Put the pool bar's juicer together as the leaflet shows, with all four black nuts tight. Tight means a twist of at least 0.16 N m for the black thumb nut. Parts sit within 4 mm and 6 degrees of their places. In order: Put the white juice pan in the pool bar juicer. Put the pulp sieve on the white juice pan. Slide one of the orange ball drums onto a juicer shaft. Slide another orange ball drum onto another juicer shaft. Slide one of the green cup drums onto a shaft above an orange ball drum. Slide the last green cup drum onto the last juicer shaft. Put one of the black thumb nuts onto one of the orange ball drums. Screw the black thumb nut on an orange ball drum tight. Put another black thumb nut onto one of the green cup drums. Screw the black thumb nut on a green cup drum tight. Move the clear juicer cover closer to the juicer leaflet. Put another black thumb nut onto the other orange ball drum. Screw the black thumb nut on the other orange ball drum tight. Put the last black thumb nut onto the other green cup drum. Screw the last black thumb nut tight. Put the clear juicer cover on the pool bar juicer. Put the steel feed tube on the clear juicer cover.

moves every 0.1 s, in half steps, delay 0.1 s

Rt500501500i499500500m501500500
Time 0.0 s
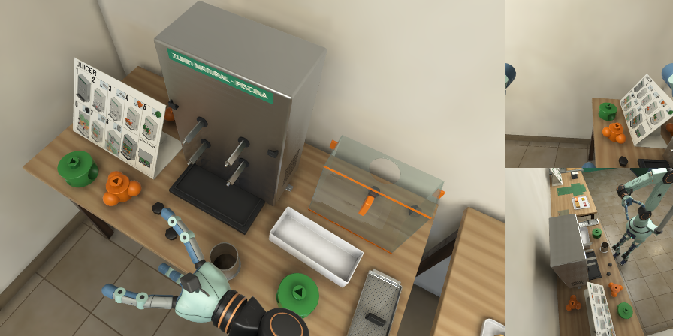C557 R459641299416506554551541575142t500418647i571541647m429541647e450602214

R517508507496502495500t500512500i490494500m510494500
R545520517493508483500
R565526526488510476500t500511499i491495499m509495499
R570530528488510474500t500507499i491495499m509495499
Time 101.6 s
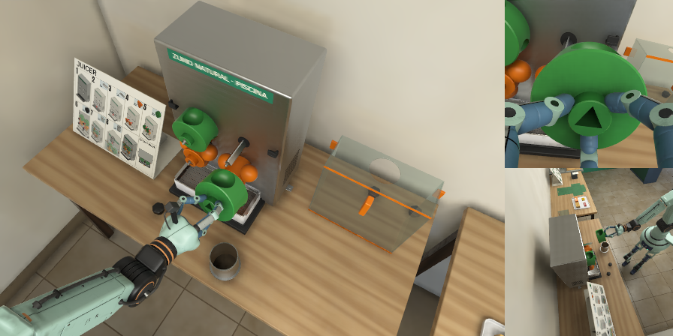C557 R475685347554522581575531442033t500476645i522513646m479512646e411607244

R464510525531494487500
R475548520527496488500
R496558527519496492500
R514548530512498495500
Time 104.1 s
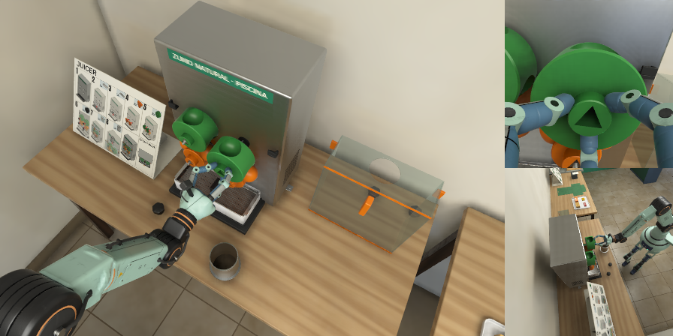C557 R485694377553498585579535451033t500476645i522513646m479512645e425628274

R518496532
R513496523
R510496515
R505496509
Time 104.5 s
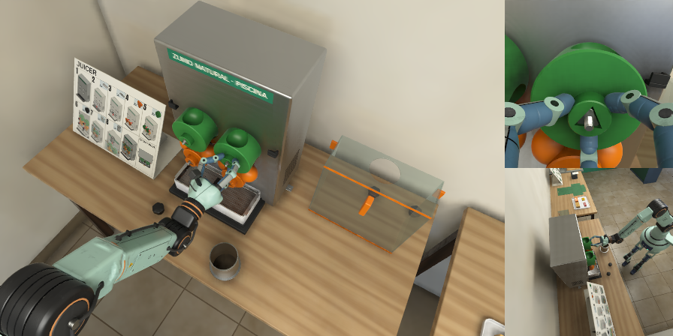C557 R488694382553498585580535451032t500476645i522513646m479512645e427630276

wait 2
R503498503t500512495i483489491m516491493
R501498502t500500501i499500500m501500500
R500498500t500498500i502501500m498501500
Rt500496500i503502500m497502500
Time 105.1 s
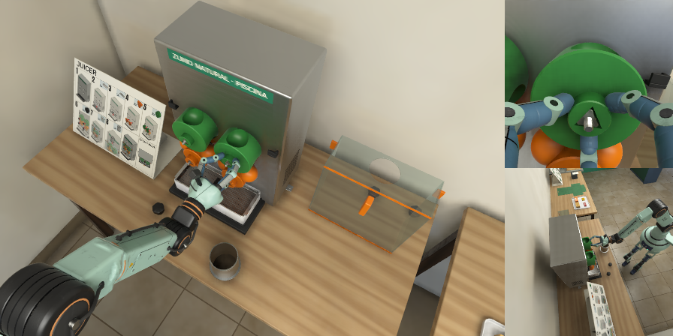C557 R488694381553498585580535451035t500475646i522514646m478513646e427631276

Rt500490500i509504500m492505500
R501500502t500488501m491506501
Rt500490501m491506501
Rt500493501m492505502
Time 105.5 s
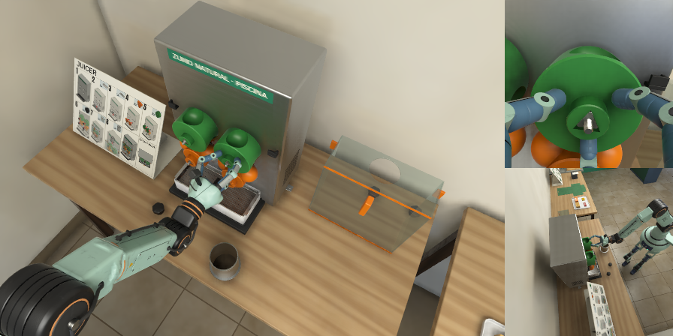C557 R488693381553497585580535451052t500465646i530517646m471516645e427631276

R500504500t500495501m493505502
R499504498
R496504495t500501500
R492504491t500503500
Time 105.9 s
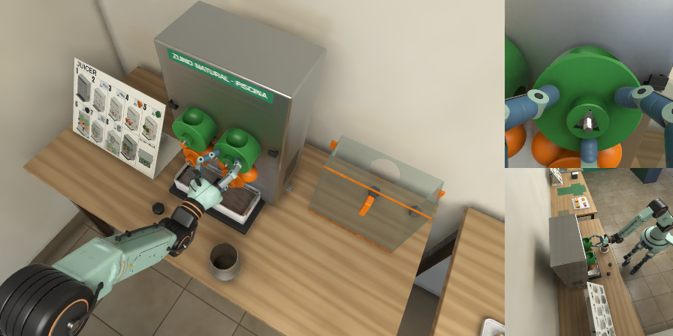C557 R487693381553497585580535451062t500460647i531518646m465520647e427630276

R494502492m502499500
Rm504497500
hold
hold
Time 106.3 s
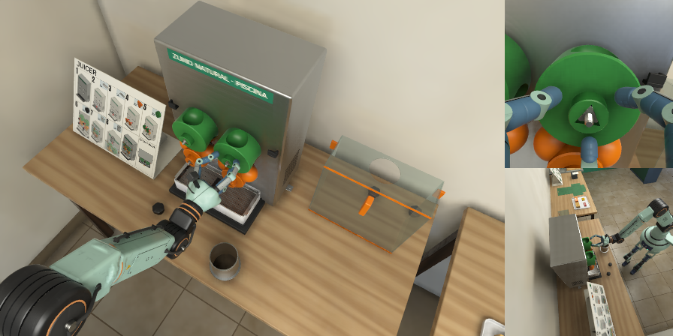C557 R487694380553497585580535451059t500463647i531518646m466520647e426630275

hold
hold
R484490472493500495500
R470476447485500489500
R474464459480498485500
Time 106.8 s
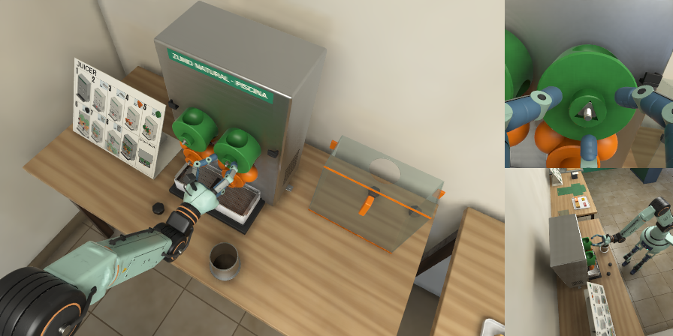C557 R483691374553500585581529449058t500463647i531518646m468519647e424625271

R489460483476498481500
R496466498472496479500
R494474502471494480500
R490486500472494482500
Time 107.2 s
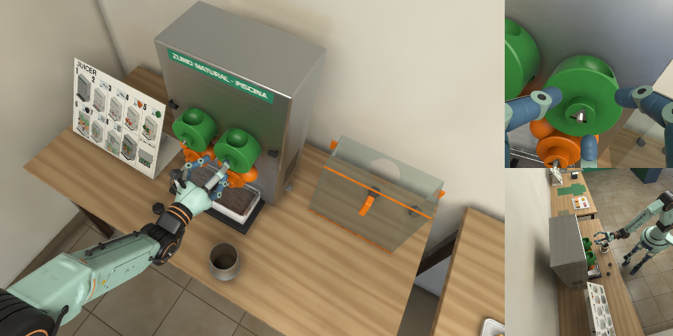C557 R481685372551508585585510448058t500463647i531518646m468519647e421619264

R486496501472492485500
R481508502472490485500
R480516504470490486500
R478520505470490486500
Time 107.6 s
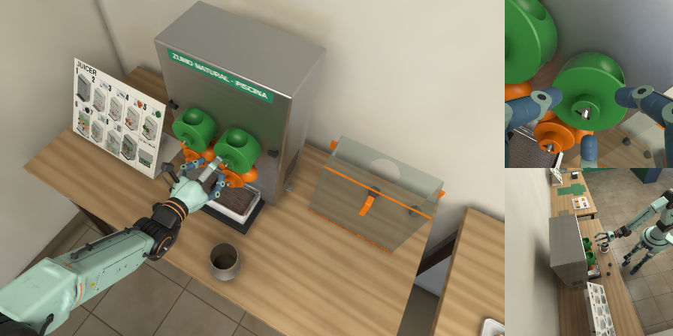C557 R478686373548520586588488454058t500463647i531518646m468519647e418616260

R477524503471488487500
R477526503471486487500
R477526503470486486500
R477526503470484486500
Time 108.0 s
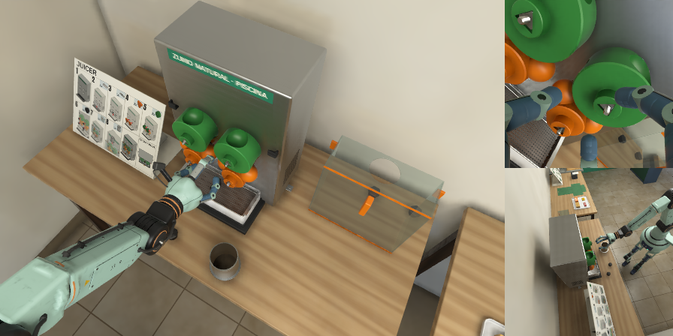C557 R473691374543534584589469467058t500463647i531518646m468519647e417615259

R477526503473484489500
R478526505474484488500
R478526505473482486500
R477526503473482486500
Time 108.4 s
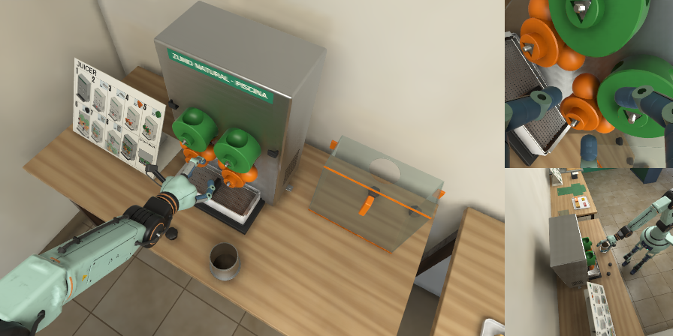C557 R467697375537547580588455486058t500463647i531518646m468519647e416615260

R477526503474482488500
R477526503473480489500
R477526506474478488500
R477526506474478488500
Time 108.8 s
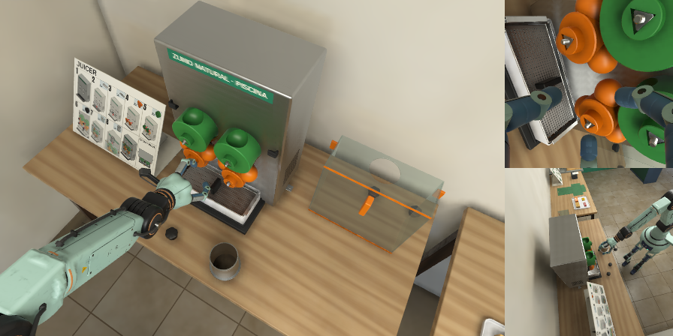C557 R462704375531559574583445509058t500463647i531518646m468519647e416616262

R475526505475478489500
R475526505475476489500
R477524506477476491500
R477526506477476491500
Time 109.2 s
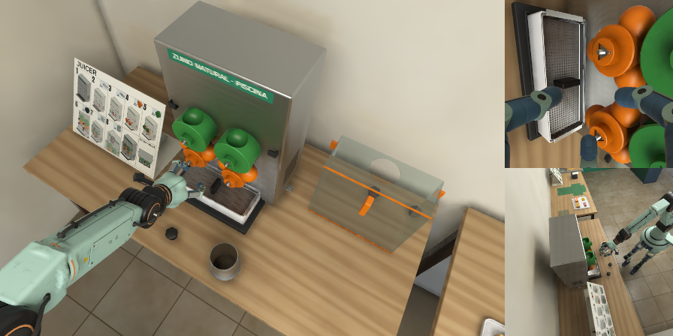C557 R456710376524571566573442537058t500463647i531518646m468519647e416619265

R477526503475476489500
R478526505477474491500
R478526505478474492500
R477526506478474492500
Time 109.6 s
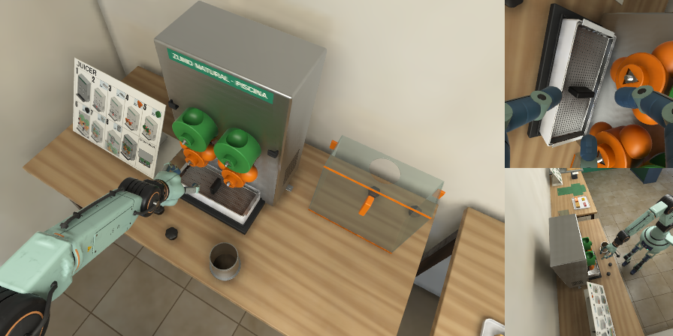C557 R452716377518580558561445557058t500463647i531518646m468519647e417621269

R477526506477472491500
R477528506478472492500
R478528505478472492500
R478526505481470492500
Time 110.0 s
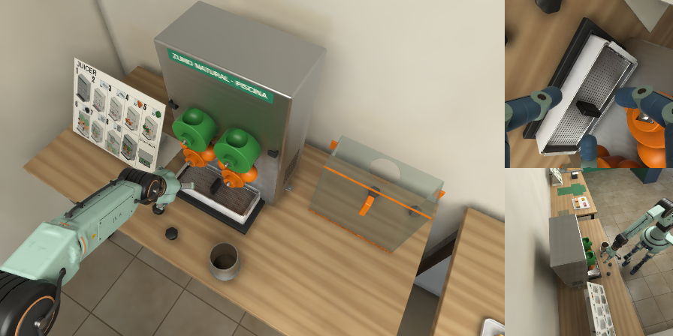C557 R446722378513587547543453577058t500463647i531518646m468519647e417626274

R477526506481470492500
R478526505479472494500
R478526505481470495500
R477528506481470495500
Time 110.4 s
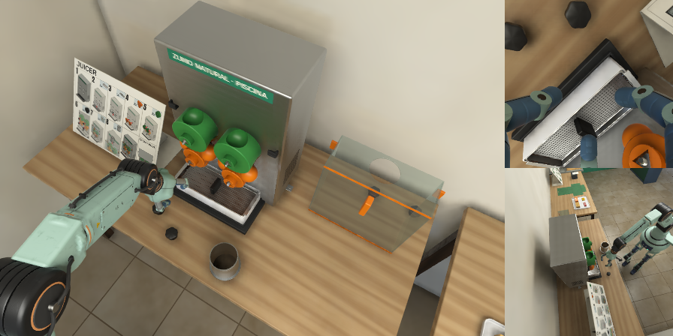C557 R440729379507594534518465592058t500463647i531518646m468519647e417632281

R477528506481470495500
R477528506482470497500
R477526506482468497500
R477528506480468498500
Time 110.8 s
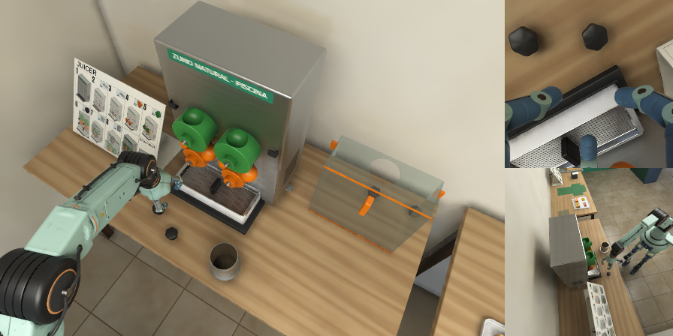C557 R435735380504597523497477597058t500463647i531518646m468519647e416638286

R477528506482468500500
R477530506484468500500
R475530505484466500500
R475532505483466501500
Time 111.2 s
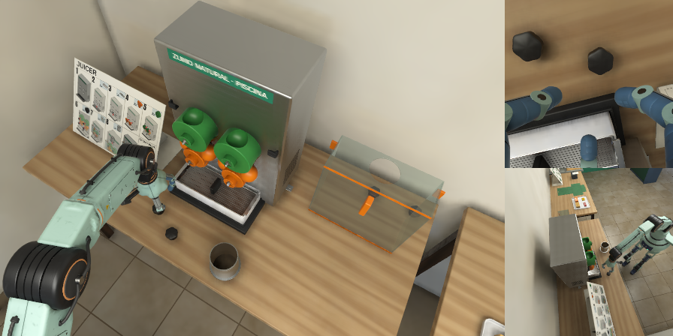C557 R430741381501599510473490596058t500463647i531518646m468519647e416647293

R477540506484470500500
R484556506489478499500
R490564503493488501500
R496544501498494501500
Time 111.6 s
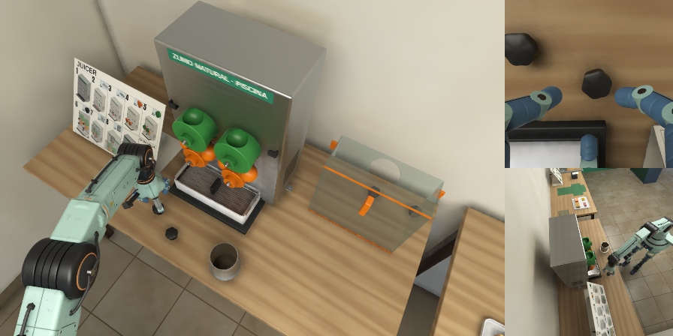C557 R425753381500600499453501588058t500463647i531518646m468519647e414662300

hold
hold
hold
R496508501500488500500
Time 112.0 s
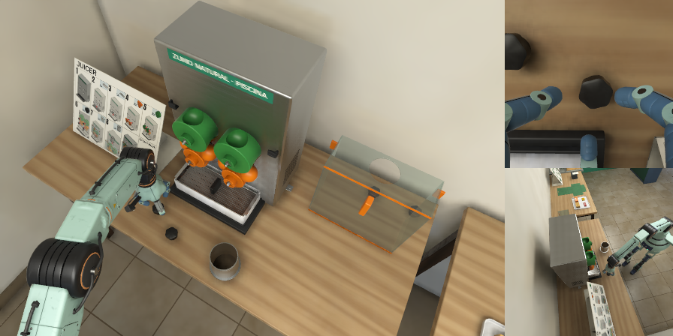C557 R425755381500600500452500588058t500463647i531518646m468519647e414663300

R493516504500476500500
R491520502500472500500
R491520502500472500500
R494522502500478500500
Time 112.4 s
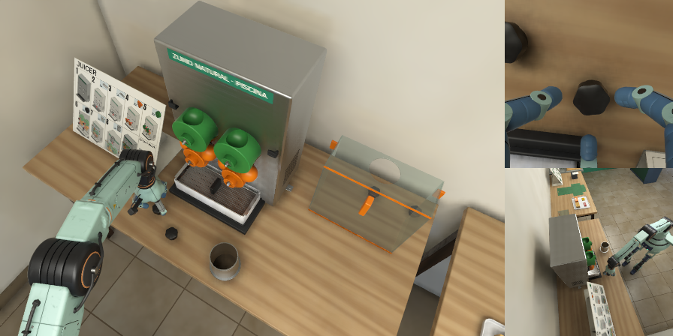C557 R423759382500600500438500578058t500463647i531518646m468519647e414664301

R497528503500486500500
R500530500
R500526500
R500514500
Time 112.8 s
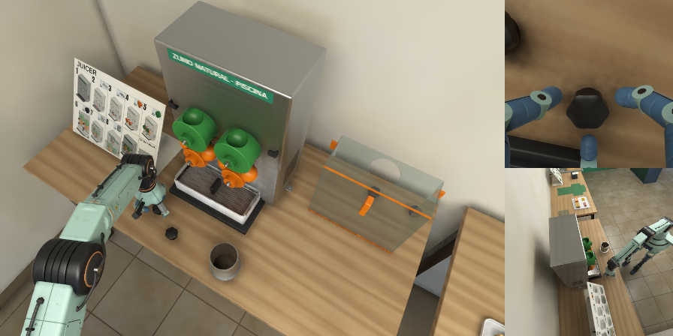C557 R423765382500600500431500572058t500463647i531518646m468519647e413668302

hold
R500500500
hold
Rt500506500i496497501m507496500
Rt500512500i490494501m512493500
Rt500513500i490494500m512493499
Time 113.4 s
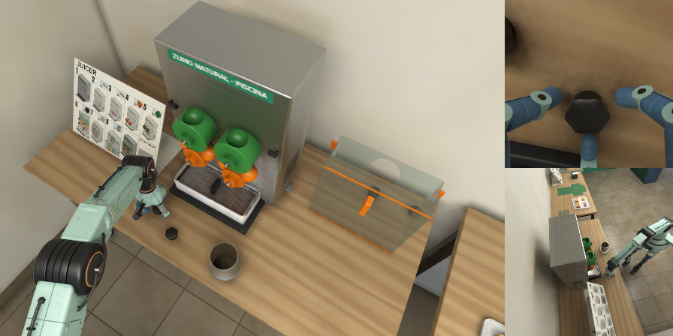C557 R423766382500600500431500573052t500466647i530517647m470517647e413669302

Rt500508500i490495500m506496499
Rm502499499
Rt500510496i487493494m514492494
Rt500520490i476486485m526485485
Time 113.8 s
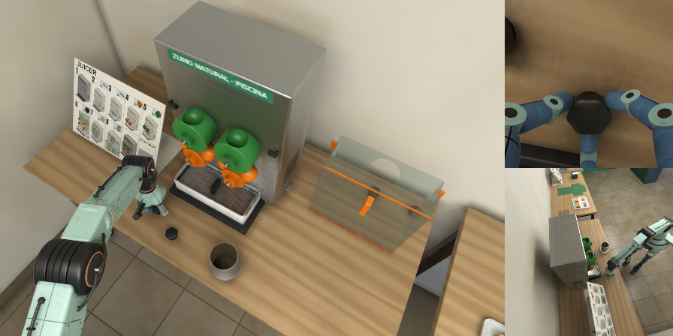C557 R423766382500600500431500573037t500474647i523513648m477513647e413669302

Ri477486486m526486486
hold
Ri477486487m526486486
Rt500519491
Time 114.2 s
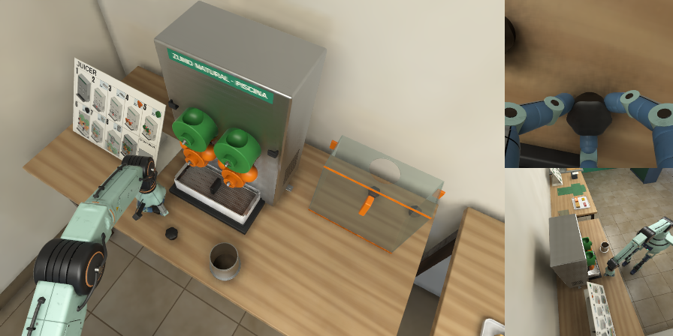C557 R423766382500600500431500573033t500476646i521513646m478513647e413669302

hold
hold
R503458500506494501500
R507422499511488501500
R510426497518482500500t500520491i475485485m527484484
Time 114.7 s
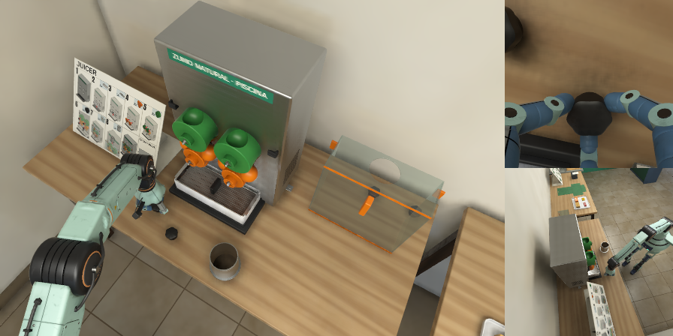C557 R423760382500600503429498570033t500476646i522513646m478513647e413665301

R512454495523476499500t500519491i476486486m526485485
R513470497524474498500
R514476499526476494500
R514480499526476491500
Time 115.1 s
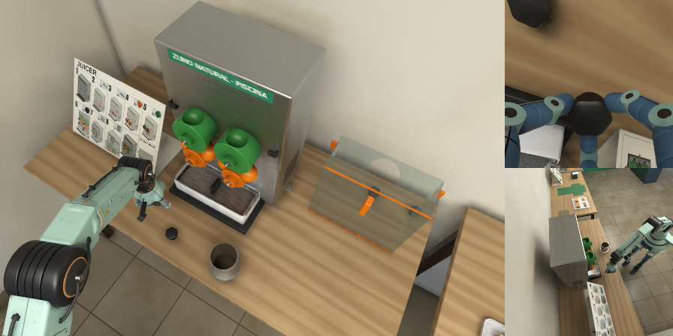C557 R426750382499598521418488556033t500476646i521513646m478512646e414649294

R512480498525476490500t500520491i475485485m527485484
R512480498525478487500
R512480498527480486500
R513480497526480484500
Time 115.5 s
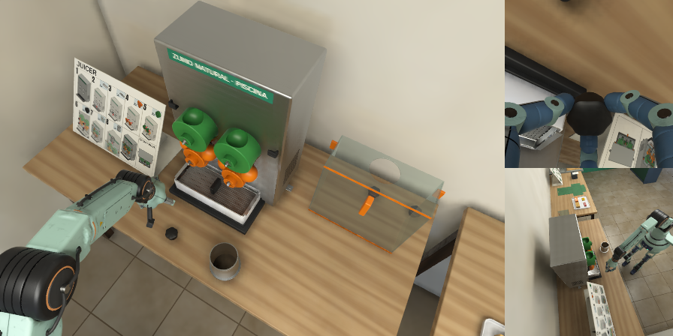C557 R429745382503592540408486538033t500476646i521513646m479512646e415639287

R513480497525480480500
R513480500523482478500
R511482501522484479500
R511482501522484477500
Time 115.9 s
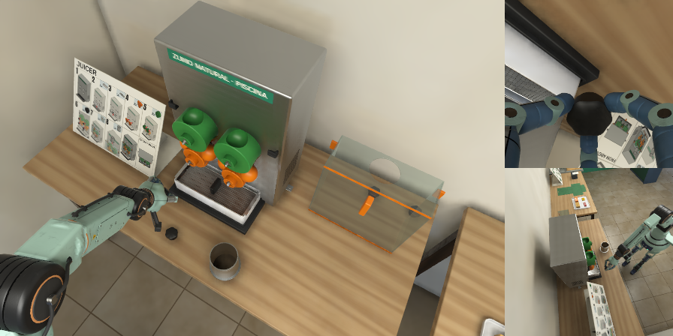C557 R433740383510580559402497521033t500476646i522513646m479512646e414632281

R512484498522486474500
R512482498521486472500
R512484498518488472500t500519491i476486486m525485485
R512484498517490470500
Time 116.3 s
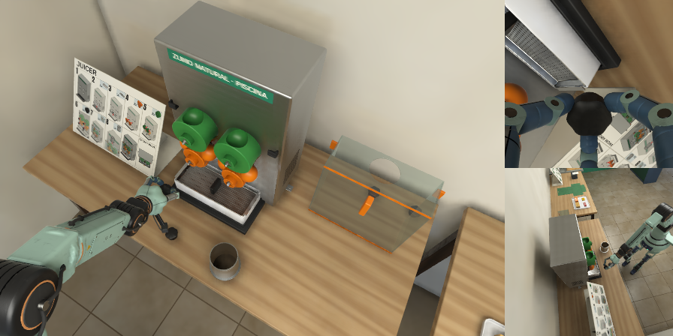C557 R435736383518568571402513512033t500476646i522512646m479512646e413630279

R512484498517490468500
R510484500516492469500
R511484501514492467500
R511484501514494467500t500520491i475485485m527485485
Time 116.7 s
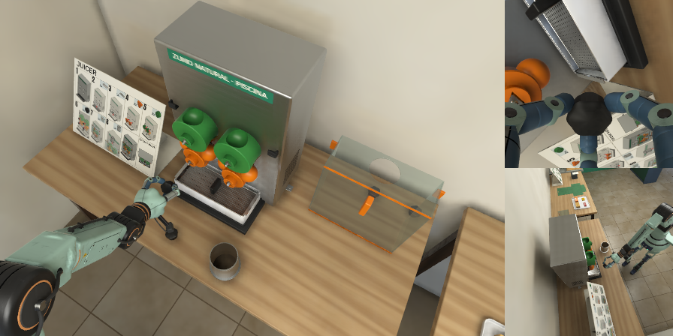C557 R438732383527554580407535508033t500476646i521513646m478512646e412629279

R510486502514496467500
R510486502513496466500
R510486500512498464500t500521490i473484483m528484483
R510484500512500464500t500523489i472483482m530483482
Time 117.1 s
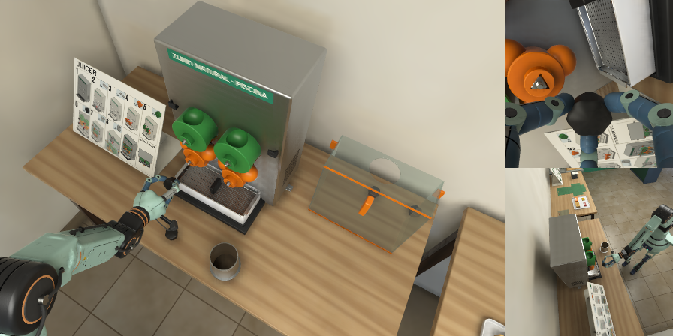C557 R441728383536537585419557509033t500476646i522512646m479512646e412631281

R510486502512500464500t500524488i470483480m531482480
R510486502510502465500t500526486i467481477m534481477
R511486501510502465500t500524488i470483480m531482480
R511486501509504464500
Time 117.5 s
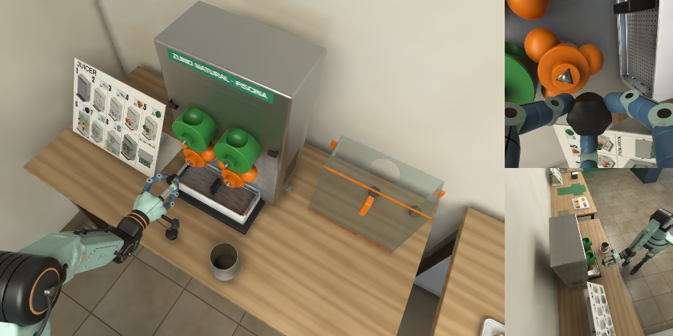C557 R444724383545520587437576515033t500476646i521512646m479512646e411635285

R512488505509506467500t500526486i468481477m534481477
R519490523508506472500
R525492536506504479500
R519496526504502489500t500524488i470483480m531482480
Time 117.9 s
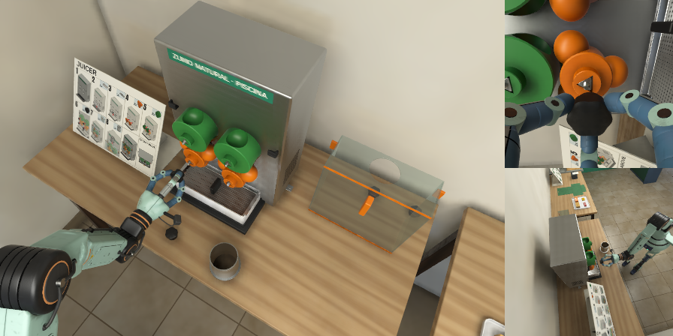C557 R447721386551504586457588522033t500476646i521512646m479513646e411641289

R508498509t500521490i473484483m528483483
R502500499502500499500t500518492i476486486m525485486
hold
R500500500
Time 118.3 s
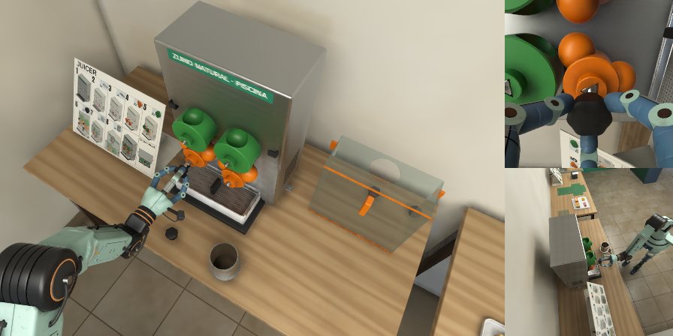C557 R449721388551501586460589523033t500476646i522513646m479512646e412644291

hold
hold
R506502511500502500500
R512502518
R511502517500502500500
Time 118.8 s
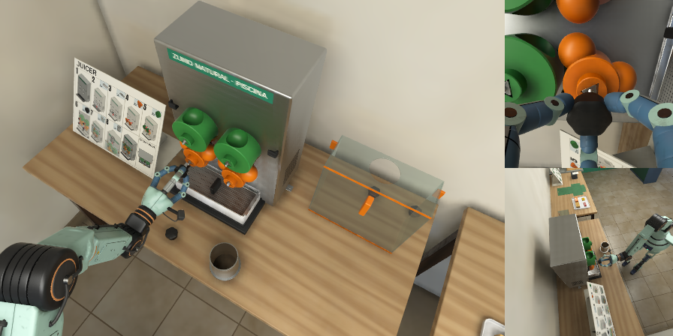C557 R450721390552501586460589524033t500476646i522512646m479512646e412646292

R507500512
R505500509
R505500506
R504500505t500520491i474485485m527485485
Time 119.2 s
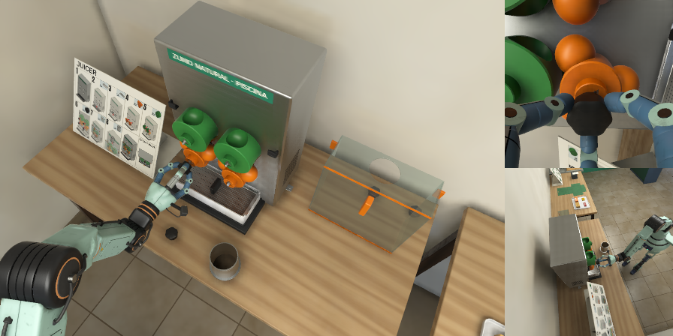C557 R452721392552501585460589524033t500476646i522512646m479512646e413647293

hold
hold
hold
R501500504
R504500507
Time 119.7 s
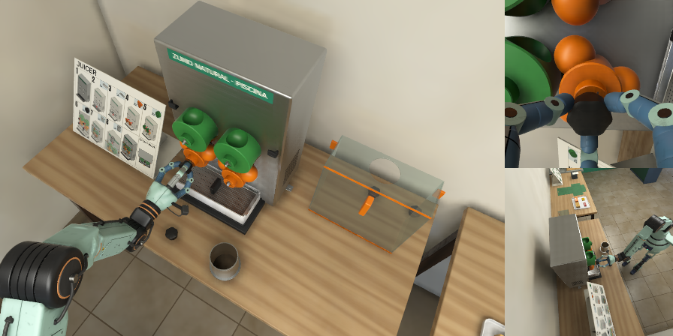C557 R452721393552501585460589524033t500476646i522512646m479513646e413647293

R504500507t499519492i475486486m525485486
R502498506505500506500t499520491i474486485m526484485
R502498506525500539500t499522489i470484482m529482482
R502498506546500574500t499525487i467482478m532480479
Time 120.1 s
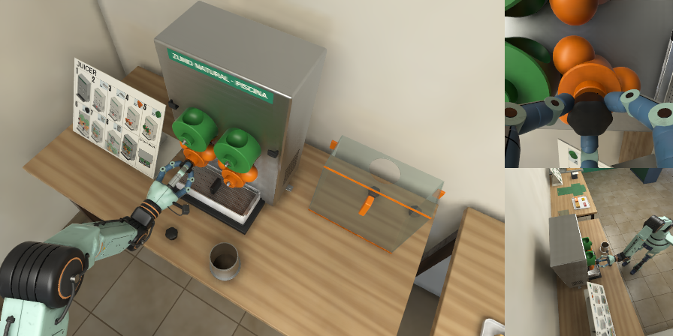C557 R453721394552500585459588525033t500476646i522512646m479513646e413648293

R502498506554502590500t499526486i466482477m533480477
R502498506556502593500
R502498506558500595500
R502498506558500595500
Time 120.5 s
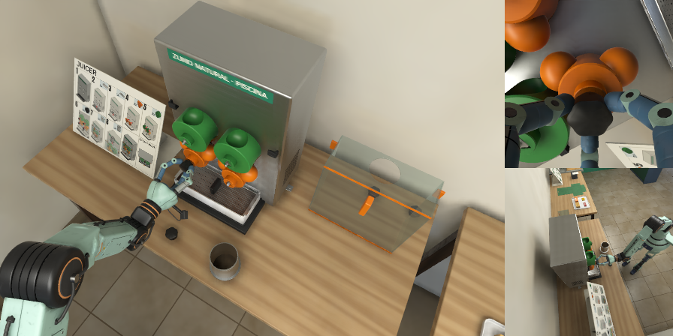C557 R453721394553500585417523551033t500476646i522512646m480513646e413648293

R502498506558500595500
R501498507556500593500
R501498507556502593500
R502498506558502595500
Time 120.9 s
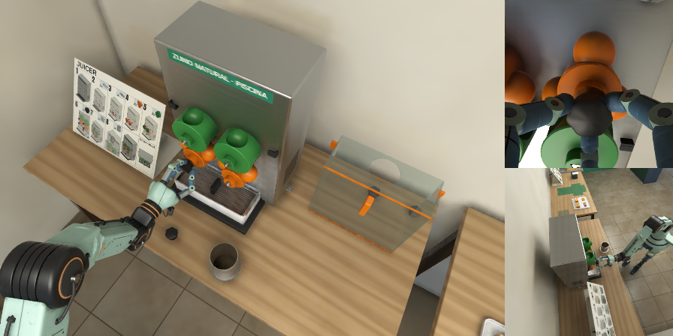C557 R453721394552501585425453546033t500476646i522512646m479513646e413648293

R502498506559500594500
R502498506559500594500
R502496506556500593500i466483478m532480478
R501496504556500593500
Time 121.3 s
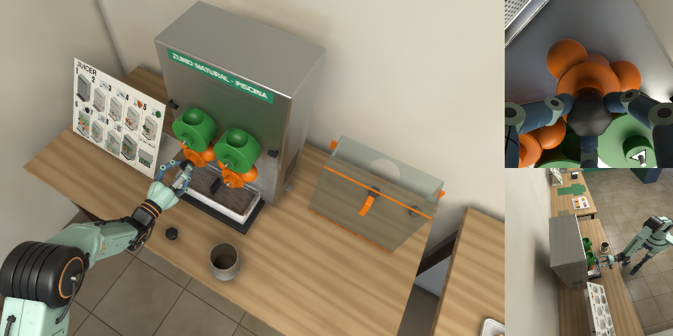C557 R453721394553500585480403513033t500476646i522512646m479512646e413648293

R501496504558502592500
R502496506558502595500
R502496506558500595500
R501496504558500592500
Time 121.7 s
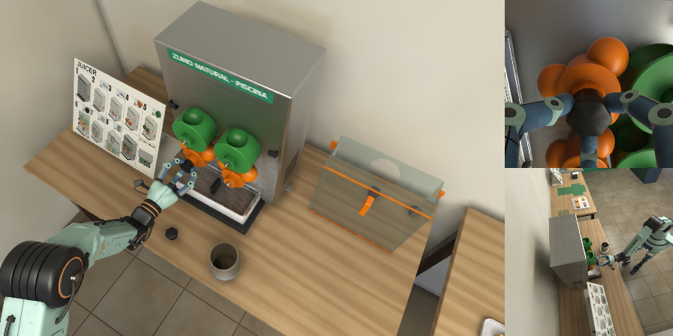C557 R453721394553501585548417471033t500476646i521512646m479512646e413648293

R501498504559502594500
R503498503558502592500
R503498503558502595500
R503498503558500595500
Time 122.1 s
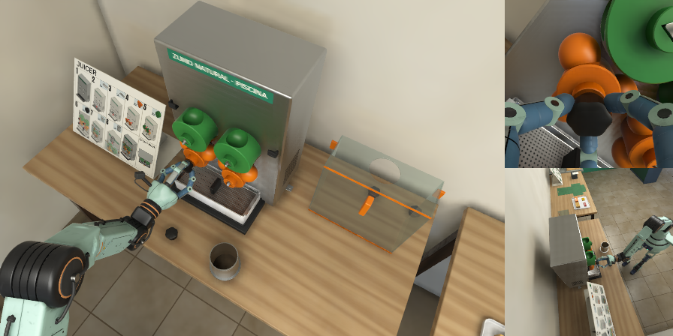C557 R453721394553500585585495448033t500476646i521512646m479512646e413648293

R503498503558500595500
R503498503558502595500
R503498503556502593500
R501498504558502595500
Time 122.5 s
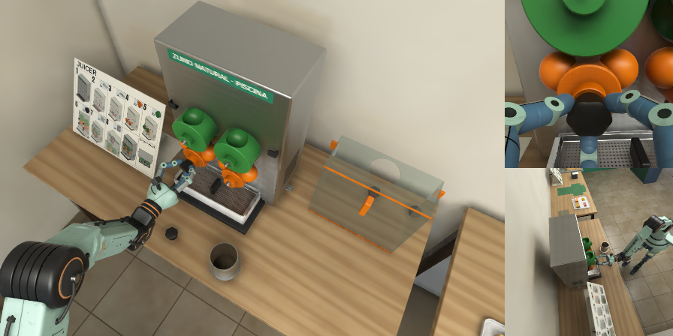C557 R453721394552501585566563459033t500476646i521513646m479512646e413648293

R503498503558502595500
R503498503553502586500
R501498504533502553500
hold
